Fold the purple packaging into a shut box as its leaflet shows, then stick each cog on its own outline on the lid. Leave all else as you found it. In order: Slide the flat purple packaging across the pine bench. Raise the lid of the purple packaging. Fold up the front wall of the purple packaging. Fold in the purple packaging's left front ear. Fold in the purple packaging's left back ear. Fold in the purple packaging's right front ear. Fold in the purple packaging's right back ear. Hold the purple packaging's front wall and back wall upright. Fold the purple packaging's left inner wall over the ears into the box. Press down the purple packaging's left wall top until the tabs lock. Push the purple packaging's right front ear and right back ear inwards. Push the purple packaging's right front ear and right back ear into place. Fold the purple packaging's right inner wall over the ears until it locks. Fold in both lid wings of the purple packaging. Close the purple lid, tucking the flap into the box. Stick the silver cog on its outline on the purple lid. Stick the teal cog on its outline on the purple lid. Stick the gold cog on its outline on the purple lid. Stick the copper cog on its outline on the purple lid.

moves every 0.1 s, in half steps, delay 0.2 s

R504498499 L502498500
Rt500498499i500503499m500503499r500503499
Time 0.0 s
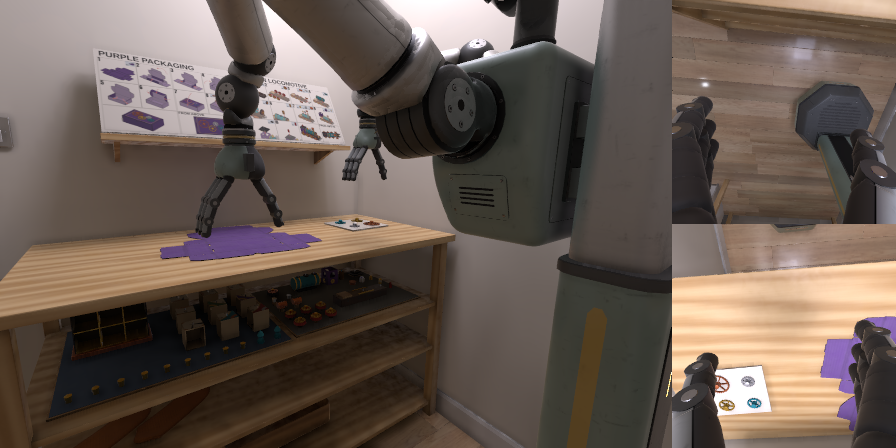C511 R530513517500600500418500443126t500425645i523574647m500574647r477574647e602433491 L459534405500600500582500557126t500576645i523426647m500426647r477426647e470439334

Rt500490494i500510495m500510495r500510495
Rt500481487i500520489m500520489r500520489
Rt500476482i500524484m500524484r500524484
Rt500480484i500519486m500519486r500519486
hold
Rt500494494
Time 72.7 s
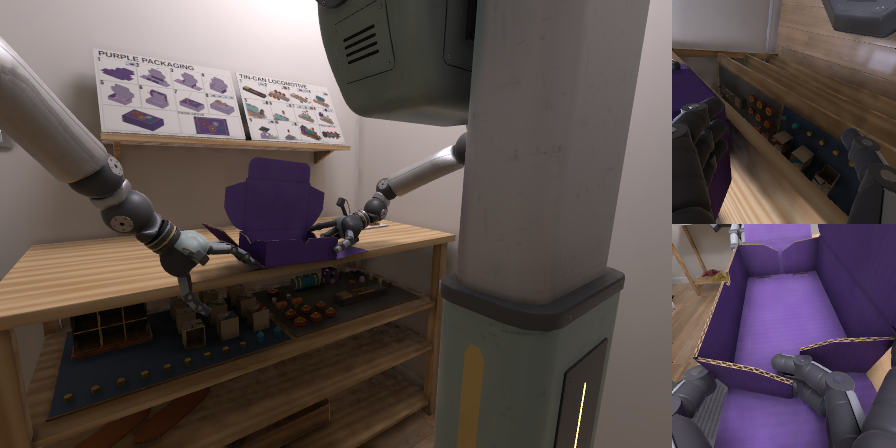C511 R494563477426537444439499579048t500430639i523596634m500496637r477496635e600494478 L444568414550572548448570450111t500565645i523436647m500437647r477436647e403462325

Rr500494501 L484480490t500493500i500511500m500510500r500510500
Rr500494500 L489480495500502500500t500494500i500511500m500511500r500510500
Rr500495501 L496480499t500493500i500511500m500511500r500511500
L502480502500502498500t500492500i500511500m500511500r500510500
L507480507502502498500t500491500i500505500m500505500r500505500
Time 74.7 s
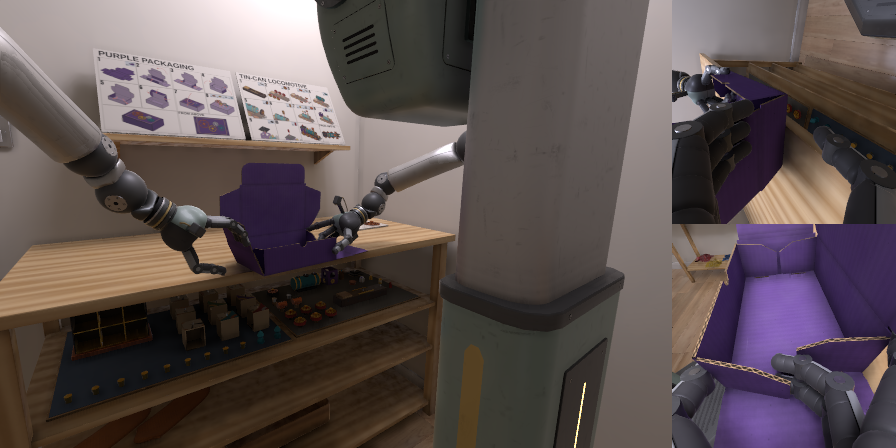C511 R493563477428545447440499580050t500428638i523593636m500496637r477493636e601492479 L446554421561561550452579462061t500538645i523463647m500459647r477460647e403460325

Rr500506502
Rr500508503 Lm500501500r500499500
Ri500503498r500509505 Lr500499500
Rt500511502i500504497r500508506 Lm500501500r500499500
Rt500511501i500504497r500505505 Lm500501500
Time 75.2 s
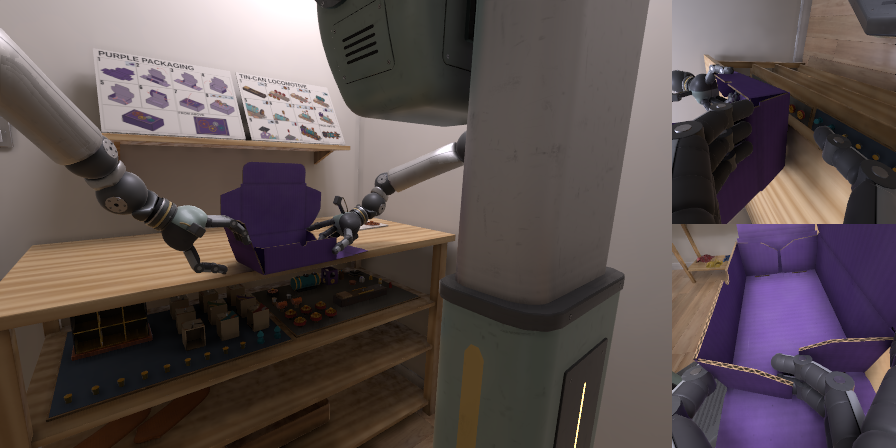C511 R493563477428545446439499580048t500430639i523595634m500496637r477496635e601492479 L446554422563560550453580463060t500539645i523463647m500461647r477462647e403461326

Rt500512500i500501499r500501504 Lr500499500
Ri500498501r500498502 Lm500501500
Ri500495504r500495501
Lr500499500
hold
hold
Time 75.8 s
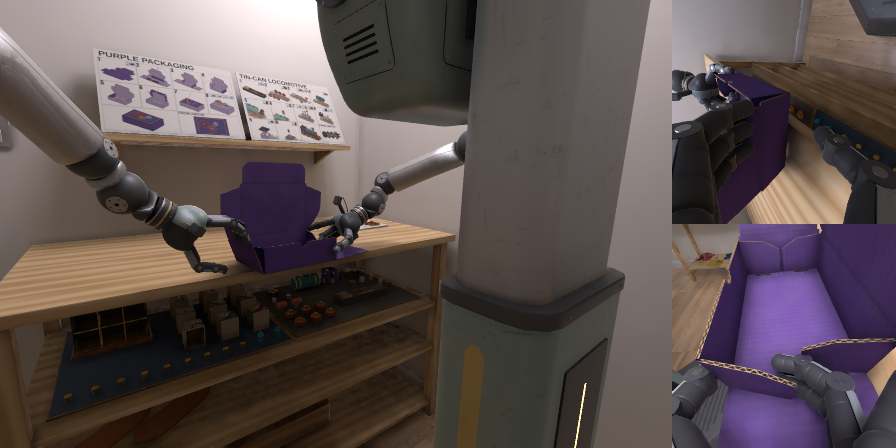C511 R493563477429545446439498579046t500432638i523599632m500496637r477497636e601492479 L446554422563560550453580463059t500539645i523463647m500462647r477463646e403461326

hold
Rt500496500i500505495r500499502 Lr500499501
Rt500493500i500508493r500498502
Rt500493500i500508493r500496502
Rt500493499r500496502 Lr500499500
Rt500493499i500503497r500499503 L502498502
Rt500493499i500501500r500503505
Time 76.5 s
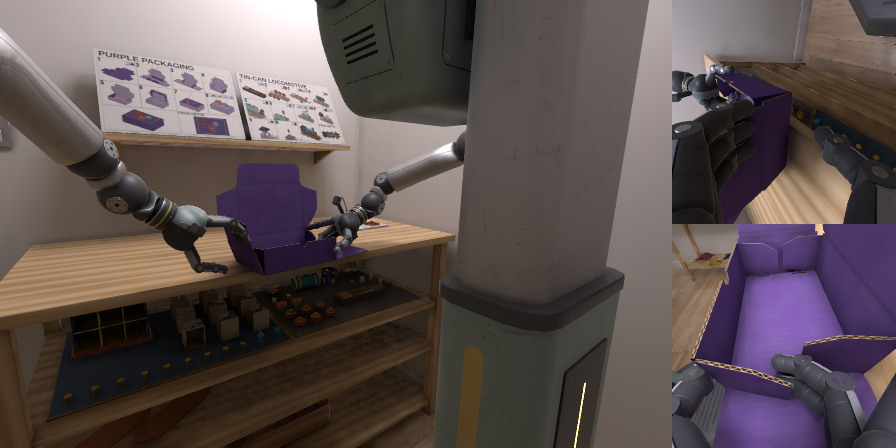C511 R493563477429545446439499579053t500426638i523606626m500496637r477493635e601492479 L446554422563560550453580463059t500539645i523463647m500462647r477463647e403461326

Rt500496499i500498502r500507506 L502498500
hold
Lr500498500
hold
Rt500514502i500503497r500505503
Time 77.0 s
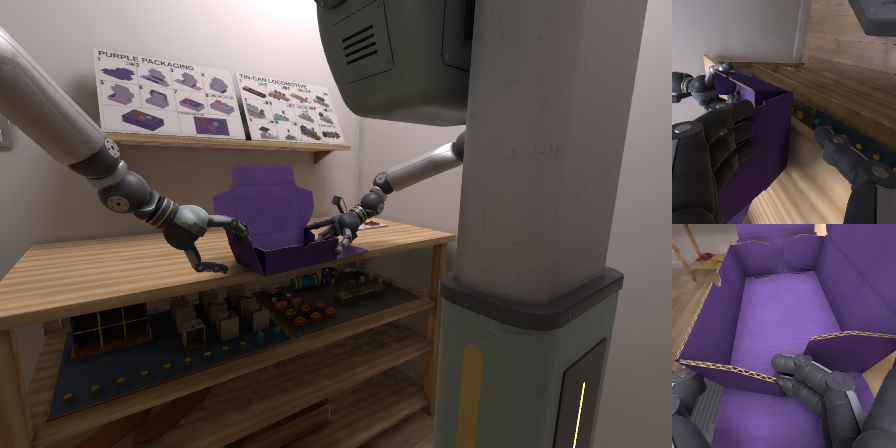C511 R493563477429545446439499579061t500417636i523606625m500496637r477492635e601492479 L446554423563560550453580463058t500539645i523463647m500463647r477464647e403461326

Rt500516502r500508504
Rt500516502i500502498r500511506
Rt500513500i500499501r500512507 Lr500497499
Rt500506500r500510506
Rt500498500r500506505
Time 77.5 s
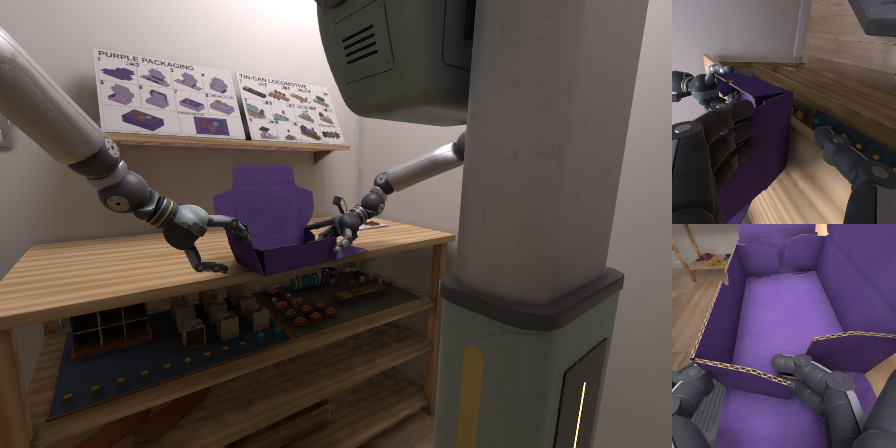C511 R493563477429545446439499579049t500429638i523609623m500496637r477495635e601492479 L446554422562560550453580463058t500539645i523463647m500463647r477463647e403461326

Rt500493500r500502504 Lr500498500
Rt500493499r500498502
Rt500493499r500496501
Lr500498501
hold
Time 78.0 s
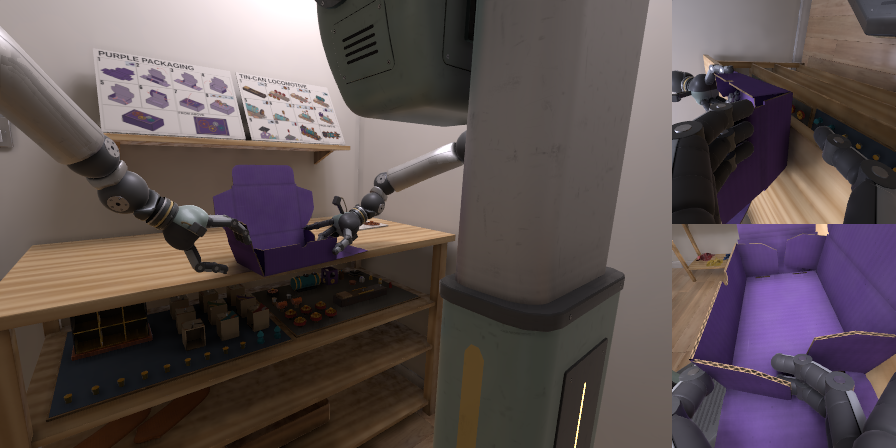C511 R493563477429545446439499579052t500426638i523608623m500496637r477495634e601492479 L446554422563560550453580463058t500539645i523463647m500463647r477463646e403461327

Lr500499501
hold
hold
Rt500530506i500488511r500505505
Ri500487512r500506506
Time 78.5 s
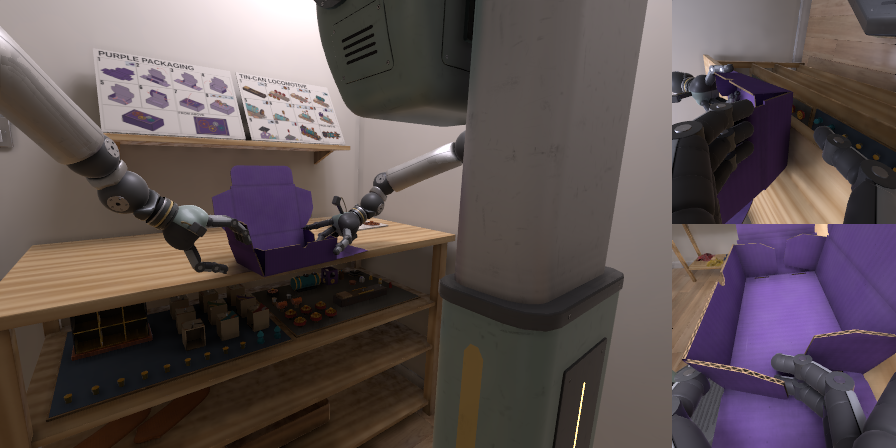C511 R493563477429545446439499579056t500422637i523608624m500496637r477493634e601492479 L446554422563560550453580463058t500539645i523463647m500463647r477463647e403461326

Rr500507506
hold
Rt500519503r500501504
Rr500498502
Rr500494501
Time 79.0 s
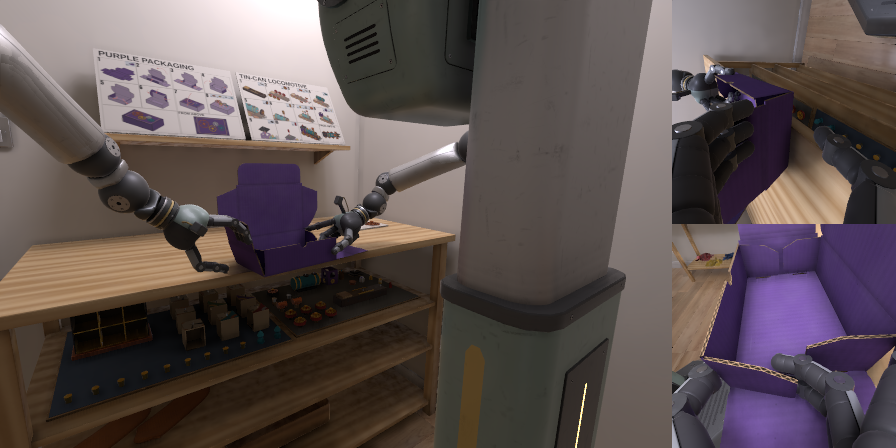C511 R494563476428545447439498580044t500434641i523602630m500496637r477498637e602492479 L447554422562560550453580463058t500539645i523463647m500463647r477463647e403461327

hold
Lr500499500
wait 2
L499500508502500498500t500497500i500504500m500504500r500503500
L498500516503502495500t500493500i500507500m500507500r500507500
L497500523t500490500i500510500m500510500r500510500
L495500525502504498500t500499500i500501500m500501500r500501500
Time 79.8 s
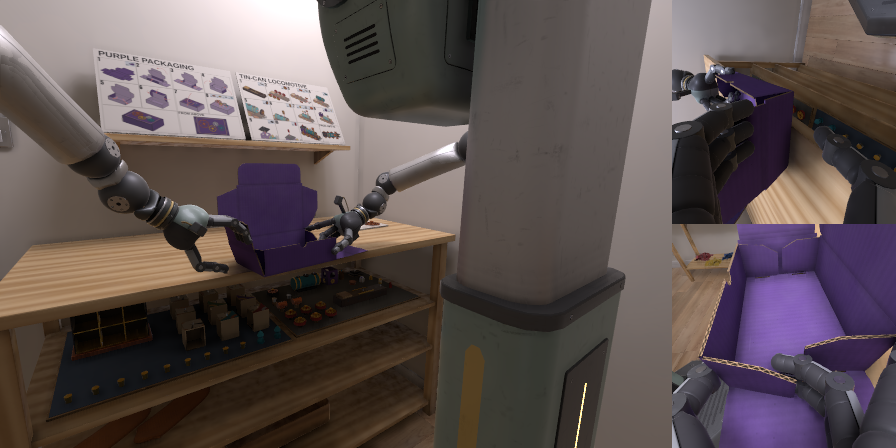C511 R494563477428545447440498580045t500433641i523601631m500496637r477497637e602492479 L446554423563559550453580463058t500538645i523464647m500463647r477464647e403461327

L496500527502504498500t500491498i500505499m500505499r500504499e496502531
L494500527502504498500t500481495i500510498m500510498r500509498
L494502529502504498500t500471490i500516496m500516496r500515496
L496504529t500474490i500515496m500516496r500514496
L501500534500494500500t500509504i500497502m500497502r500496503
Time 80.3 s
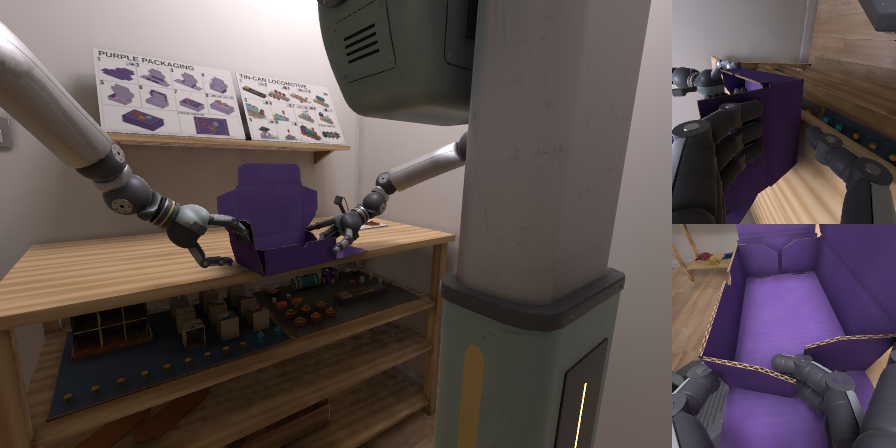C511 R494563477428545447440498580045t500433641i523601631m500496637r477497637e602492479 L445554430566557549454582467036t500526644i523473646m500473646r477475646e402462334

L507498537500486500500m500492503r500489504
L515496534500486500500r500486505
L521492531498490502500r500490503
L524488529495496507500r500491502
L528486528491500509500i500497501m500497501r500490502
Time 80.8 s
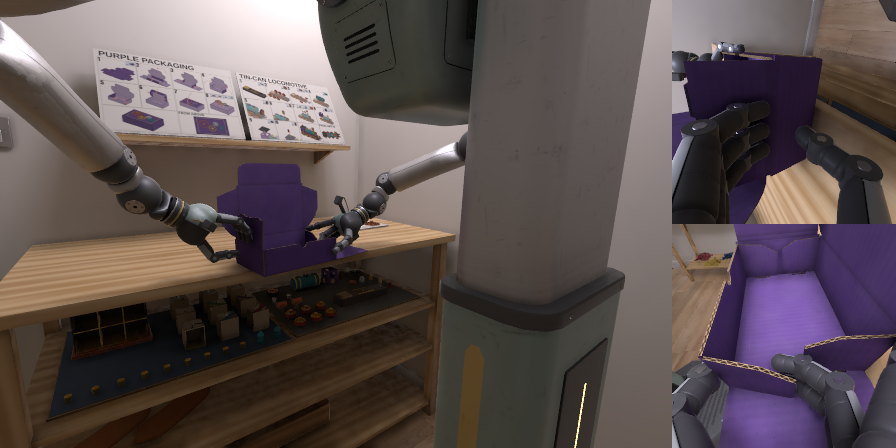C511 R494563477428545447440498580045t500433641i523601631m500496637r477497637e602492479 L446554439563556553457583464027t500522644i523477646m500478646r477478646e402465338

L528492524482502519500i500496501m500497501r500490502
L520498515474500530500i500496501m500499500
L514502510467500537500i500496501m500499500r500502499e495464567
L511504508463502542500r500506499
L511510508463502542500r500506499
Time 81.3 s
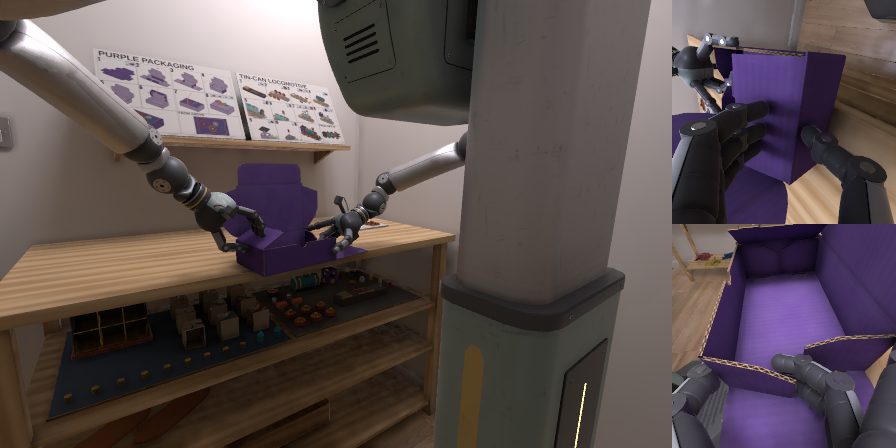C511 R494563477428545447440498580045t500433641i523601631m500496637r477497637e602492479 L451551444553570547447571454033t500526645i523476646m500476647r477469648e402462345

L509516507463500542500
L507524507467500539500i500501500
L505528505472502532500t500499500
L502534502479500523500m500499501
L500536500484500516500r500501500
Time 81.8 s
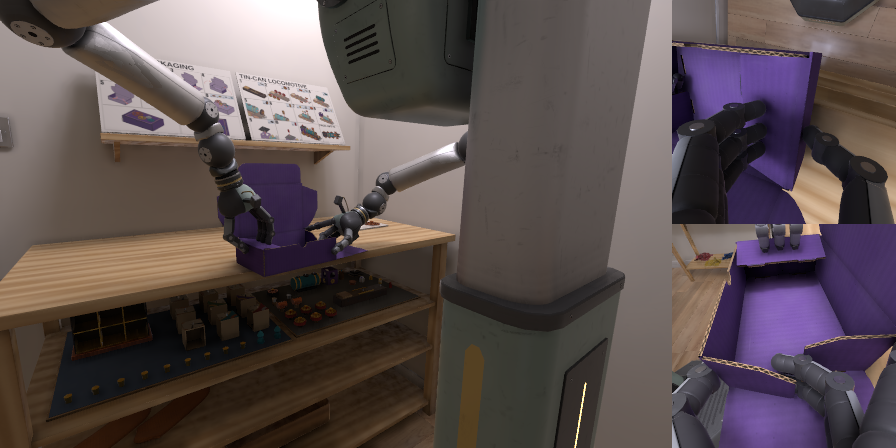C511 R494563477428545447440498580045t500433641i523601631m500496637r477497637e602492479 L453554446523595521428531437034t500527645i523474647m500476646r477475647e405455372

L500536498t500498499i500501499e519506536
L498530498t500497499i500502499m500501500r500502499e510508517
L497520496
hold
Lm500501500r500501500
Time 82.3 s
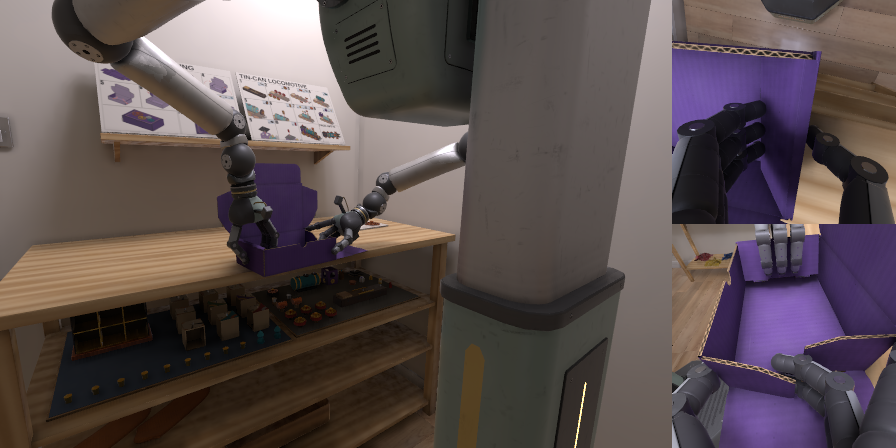C511 R494563477428545447440498580045t500433641i523601631m500496637r477497637e602492478 L454562446511599510425515435036t500527645i523475646m500474647r477475647e411456384

hold
Lt500499500i500500501m500503500r500499501
L495504497t500494499i500502500m500504499r500502500
L495506497t500483495i500508498m500509497r500509498
L493506495t500474489i500514495m500514495r500515495
L495504495t500473488i500515495m500515495r500515495
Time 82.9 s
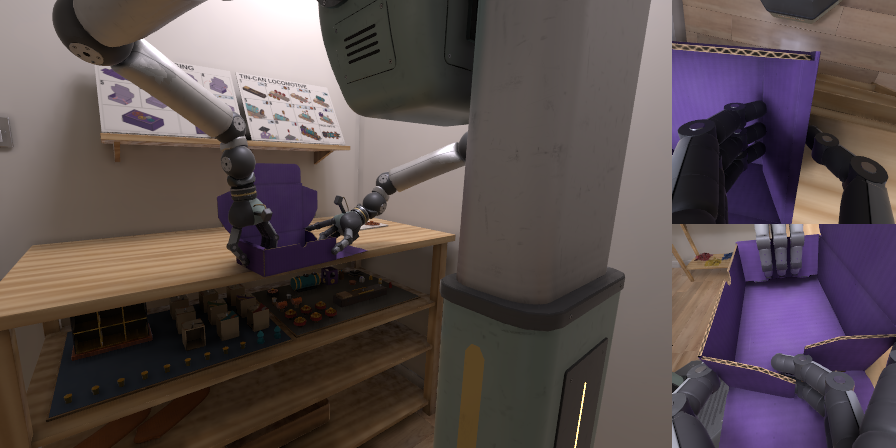C511 R494563477428545447440498580045t500433641i523601631m500496637r477497637e602492478 L454563446511599510425514435032t500526645i523475647m500476647r477476647e411457384

L498502498t500476489i500513496m500513496r500513496
L500502502t500480491i500508498m500509498
L503500504t500482492i500506499r500507499
L503500504t500482492i500506499m500505499
L500500502m500506499r500507498
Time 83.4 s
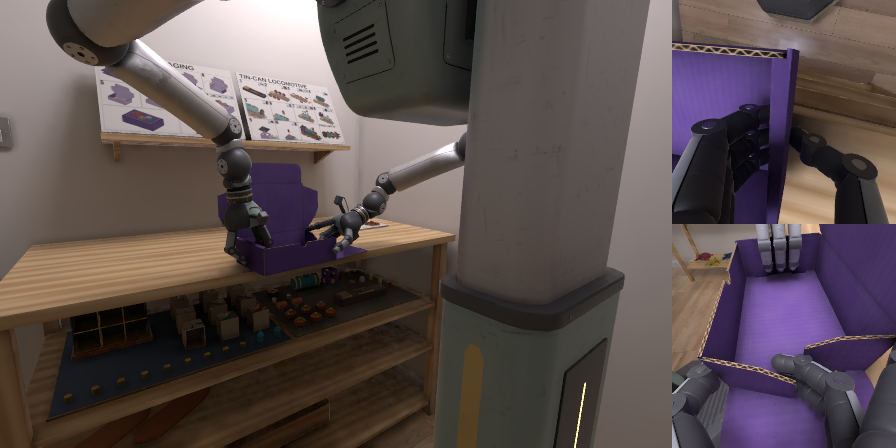C511 R494563477428545447440498580045t500433641i523601631m500496637r477497637e602492479 L451564444510599509425514435004t500512640i523489643m500490643r477490643e411457383

L500500502500500500500t500481491i500507498m500507498
L500502502495500505500i500508498m500508498r500508497
L501502504492500511500t500481491i500509497r500509497
L503502504488500514500m500509498
L500504502488500514500t500480490m500509497
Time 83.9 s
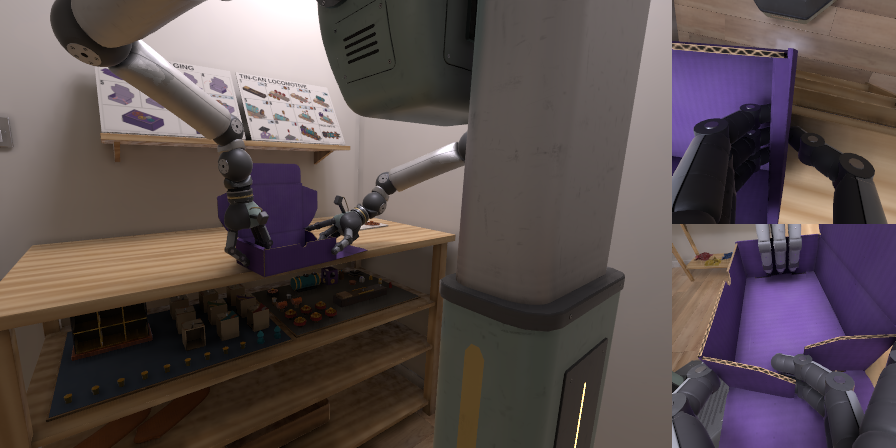C511 R494563477428545447440498580045t500433641i523601631m500496637r477497637e602492479 L451564444508599507425510435004t500511641i523489644m500490644r477490644e411457384

L500508502488502514500i500509497r500509497
L498512502486502516500
L498518500486500516500
L498520500488500514500
L496520499t500478488m500509496
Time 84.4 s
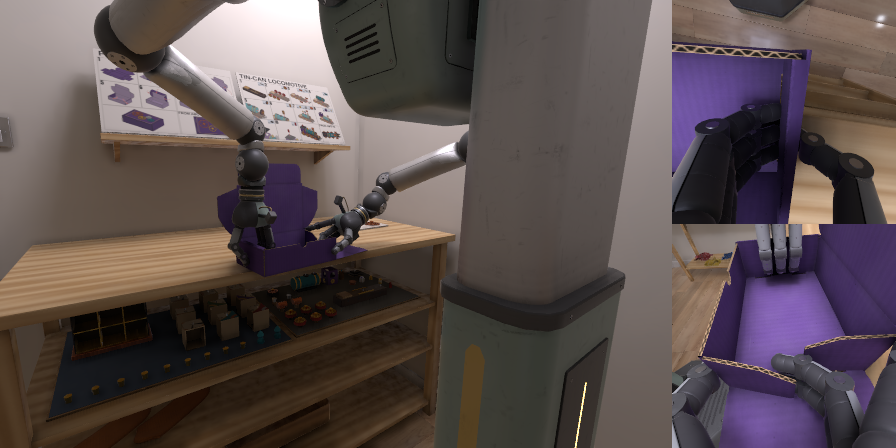C511 R494562477428545447440498580045t500433641i523601631m500496637r477497637e602492479 L452564444494600495424493435004t500512642i523490644m500491644r477491644e418456395

L496520499496500503500
hold
hold
Rt500498502i500503497r500499500
Rt500496501i500505496r500498500
Rt500490498i500506495
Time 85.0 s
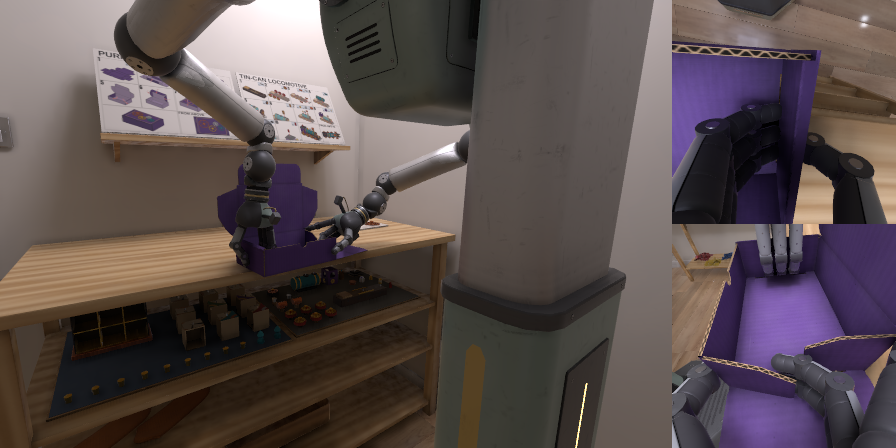C511 R494562477428545447440498580045t500433641i523601631m500496637r477497637e602492479 L452565444490599491425487435004t500512642i523490644m500491644r477491644e423457400

Rt500486495i500502498r500498502
Rt500486494i500499501
Rt500488495i500498502
Rt500490496r500503505
Rt500492496i500498502r500505505
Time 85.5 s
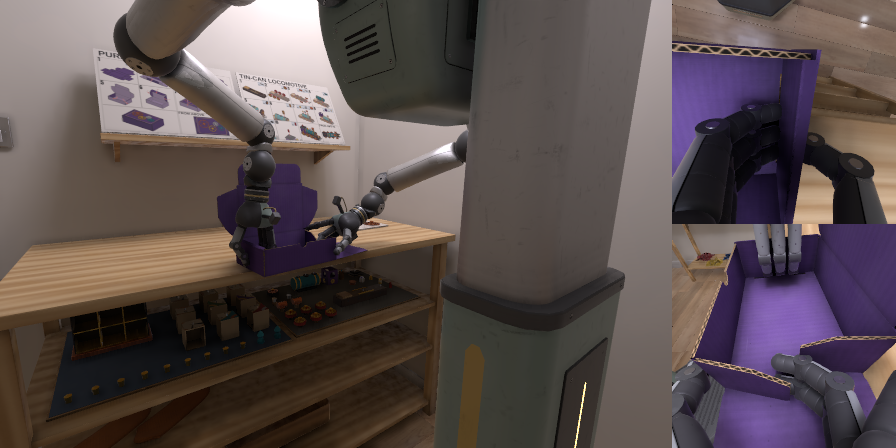C511 R493563477429545446439498579060t500418638i523605627m500496637r477493635e600492479 L452565444490599491425487435004t500512642i523490644m500491643r477491644e423457400

Rt500492496r500508506
Rt500492496r500510507
Rt500493496r500512507
Rt500493495r500512507
Rt500492494r500512507 Lt500483492i500506498m500507498r500506498
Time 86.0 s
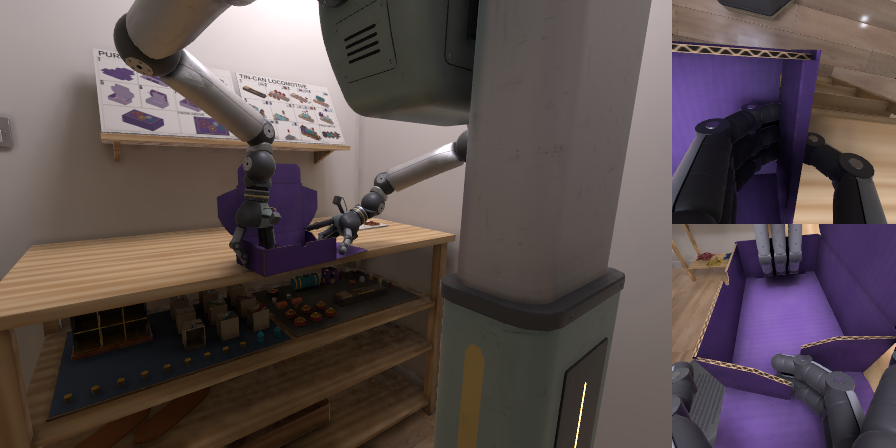C511 R493563477429545446439498579073t500405632i523603629m500496637r477494636e601492479 L452565444490599491425487435004t500512642i523490644m500491643r477491644e423457400

Rt500493494 L496516499502500498500t500494498i500502500m500502500r500502500
Rt500493493r500510506 L496512499505500493500t500501500i500499500m500499500r500499500
Rr500508506 L496508499509500491500
Rt500496496r500507506 L495500497509500491500i500499500m500499500r500499500
Rr500506505 L495494497509500491500t500500499i500499500m500499500r500499500
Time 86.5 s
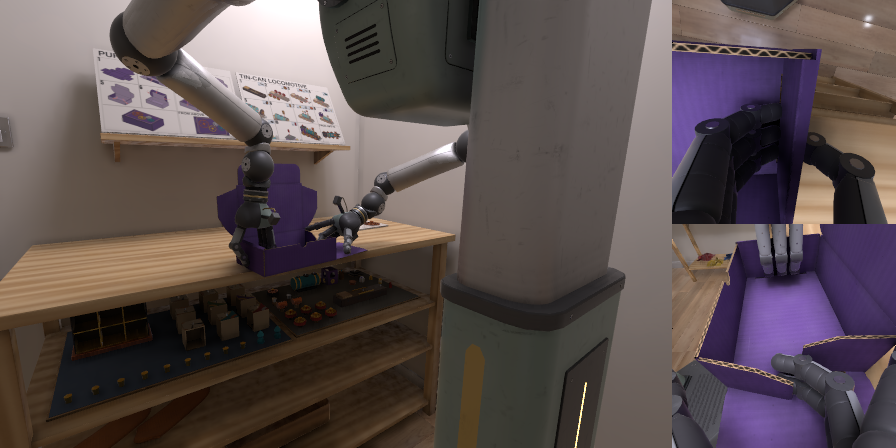C511 R493563477429545446439499579084t500394624i523603629m500496637r477496636e601492479 L452565444492599493425490435006t500513643i523490644m500490644r477490644e421457398

Rt500498498i500498502 L498488498507500491500t500502500i500498500m500498500r500498500
Rt500501500r500505505 L498470498i500498500m500498500r500498500
Ri500497503 L498450498502500498500e489466492
L498442498m500500499
L495442497i500501499r500500499
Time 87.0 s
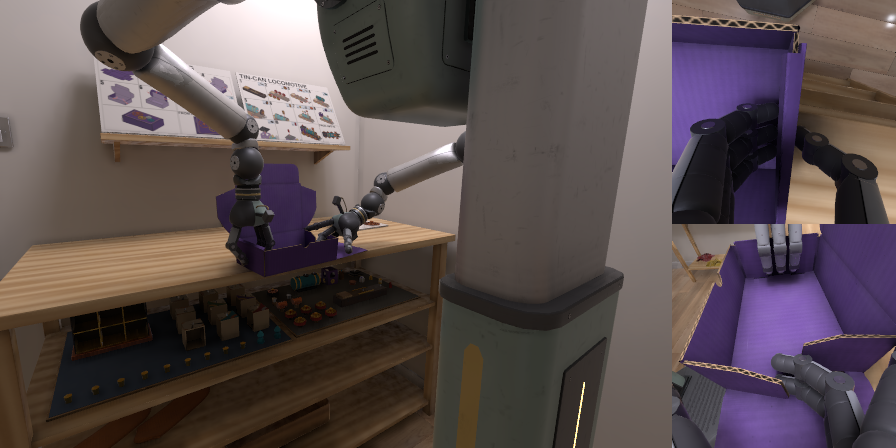C511 R493563477429545446439499579087t500392621i523603629m500496637r477494635e601492479 L451562445500600500424500435011t500515642i523486645m500486644r477487644e415455391

L488450490r500501499
L484462484r500502499
L486486486i500501499m500501500
L491506491i500501500
L495516495
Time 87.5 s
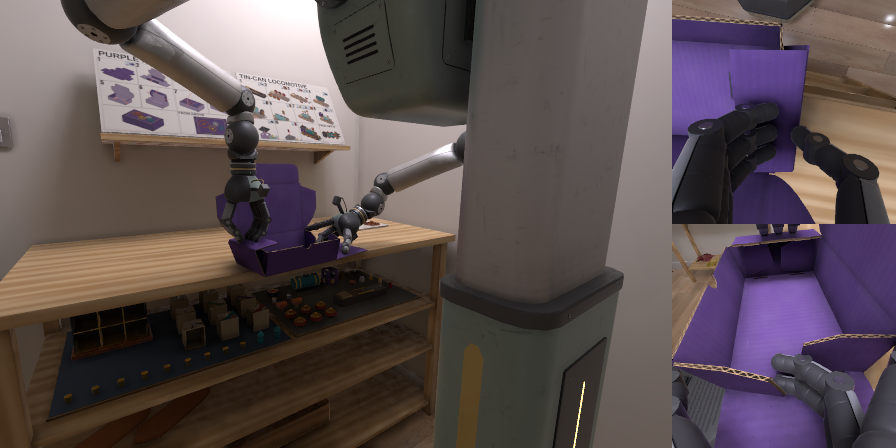C511 R493563477429545446439499579080t500398627i523602629m500496637r477494635e601492479 L449548443500600500424500435012t500516643i523486644m500486644r477486644e412447387

L499522496
L500528498
L499530496i500497502m500497502r500497502
L497530496i500495503r500495503
Li500493504m500494504r500493504
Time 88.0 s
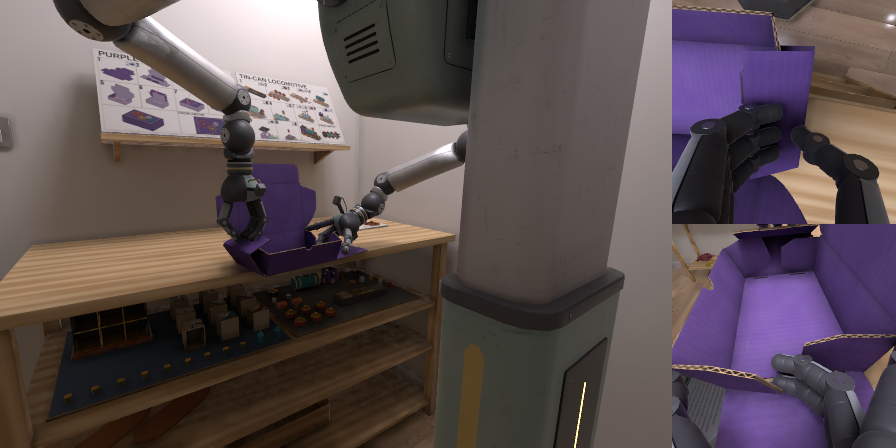C511 R493563477429545446439499579080t500398627i523602629m500496637r477495635e601492479 L448549442501600501424501435008t500516643i523490642m500490641r477490641e411447386

L499526496i500491505m500492505r500492505
Li500490506m500491506r500491506
Rt500512509i500501500r500502503 Li500489506m500490506r500490506
Rt500530517r500502504 Li500489506m500489506r500489506
Rt500530517 Li500488505m500489505r500489505
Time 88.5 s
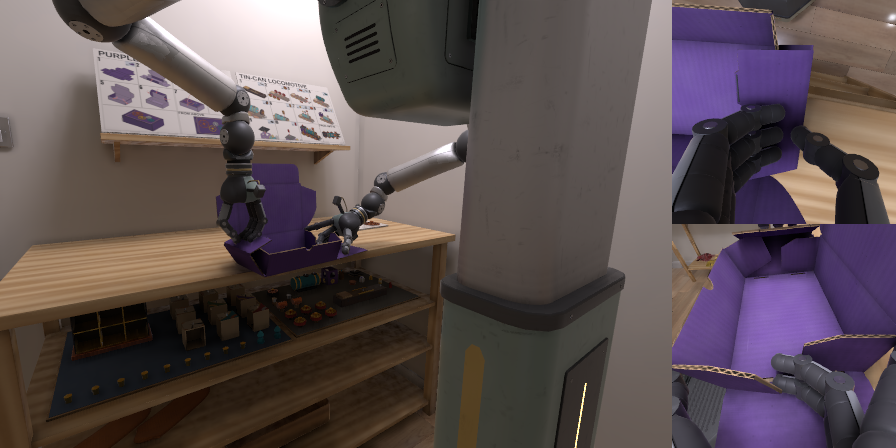C511 R493563477429545446439499579080t500398627i523602629m500496637r477495635e601492479 L448549442501600502424502435007t500516643i523491642m500491642r477492642e411448386

Rt500533514 Li500488505m500488505r500488505
Rt500534511i500498501r500499503 Li500487505m500488505r500488505
Rt500534510i500498502r500497502 Li500487505m500488505r500487505
Rt500535506i500497502r500496501 Li500489504m500490504
Li500492503r500492503
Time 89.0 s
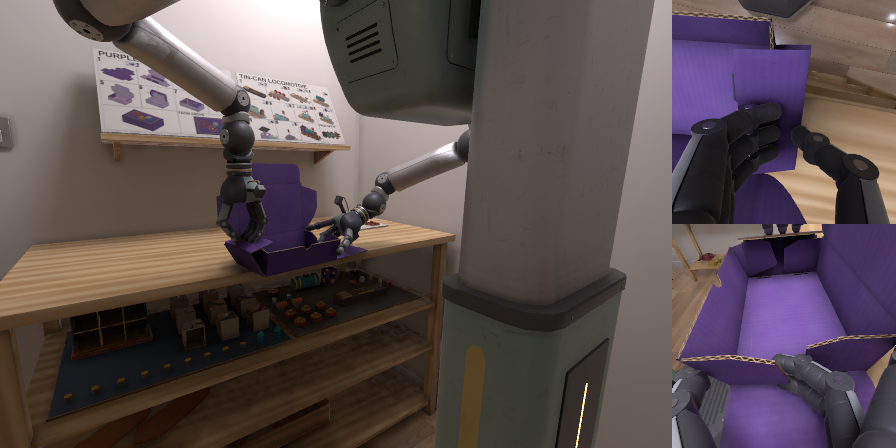C511 R494562477429545445438498579056t500422641i523603629m500496637r477497638e601492479 L448550442500600502424501435011t500516643i523487644m500487644r477487644e411448386

Rt500520501i500501499r500499499 Lm500493503r500493503
Rt500524501i500497503 Li500494502m500494502r500494502
Rt500527500i500495505r500495497 Lm500495502r500495502
Rt500533500r500492498 Li500495502m500496502
Rt500532501r500492500 Li500496502m500497501r500496502
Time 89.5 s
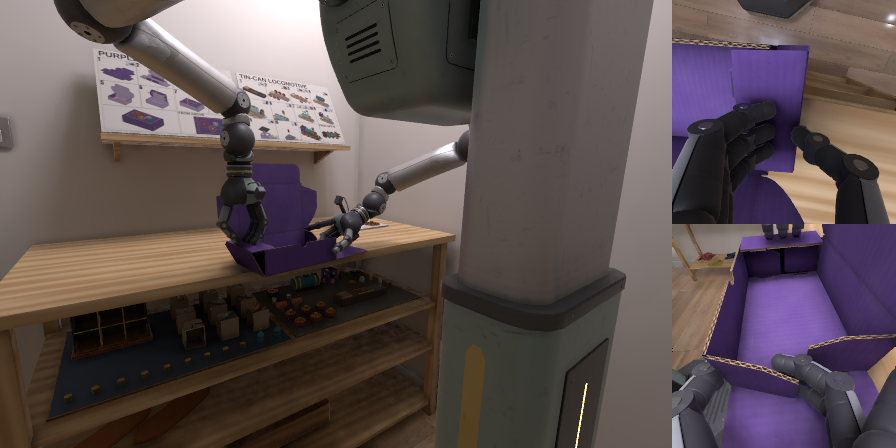C511 R494563476429545446439498579043t500435643i523603628m500496637r477499637e601492479 L448550442500600501424501435015t500516643i523483645m500484645r477484645e411448386

Rt500522502i500492506r500492500 Li500496501r500497501
Rt500518503r500492500 Li500497501m500498501
Rt500514504i500494506 Li500497501m500498501r500497501
Rt500511504r500492500 Li500497501m500498501r500497501
Rt500510504i500495505 Li500498501r500498501
